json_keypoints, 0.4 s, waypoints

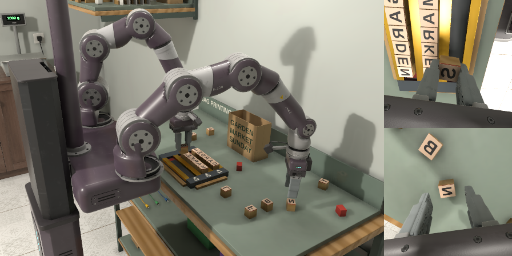R 528 -318 894, -1 1 -100, 62 79 0, 52. L 356 78 918, 0 2 -100, -99 13 1, 29. Base. Camera -261 -966 1526, 49 78 -40, 85 -53 2
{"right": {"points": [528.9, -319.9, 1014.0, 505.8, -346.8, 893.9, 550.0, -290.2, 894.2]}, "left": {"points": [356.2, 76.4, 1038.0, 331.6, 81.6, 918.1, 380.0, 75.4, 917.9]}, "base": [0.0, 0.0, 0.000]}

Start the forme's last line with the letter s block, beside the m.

{"right": {"points": [529.8, -322.4, 997.2, 507.1, -349.9, 877.1, 551.7, -293.7, 877.2]}, "left": {"points": [340.6, 3.0, 1014.0, 329.9, 3.5, 894.1, 350.0, 3.4, 894.0]}}
